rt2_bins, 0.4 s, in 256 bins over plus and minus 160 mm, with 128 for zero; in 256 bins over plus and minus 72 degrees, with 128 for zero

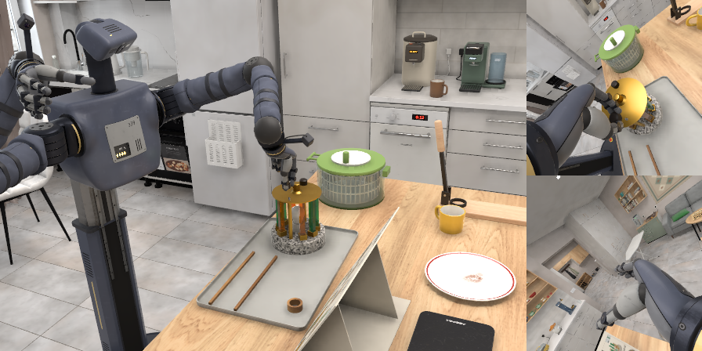R 517 -381 647, 95 29 -13, 30 -95 5, 96, tips 15 -12 123, 21 106 124, 4 106 125, -13 107 122, -28 104 102. L 546 225 227, 0 0 -100, 34 -94 0, 16, tips 14 -29 124, 23 -56 125, 6 -63 125, -10 -43 56, -22 -42 51. Camera 1409 -892 866, -60 70 -40, 77 63 -6

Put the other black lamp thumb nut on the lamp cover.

0 128 128 128 128 128 128 0 128 128 128 128 128 128 128 128 128 128 128 128 128 128 128 132 130 112 128 128 128 254 128 128 128 128 127 128 128 129 127 128 128 128 128 128 128
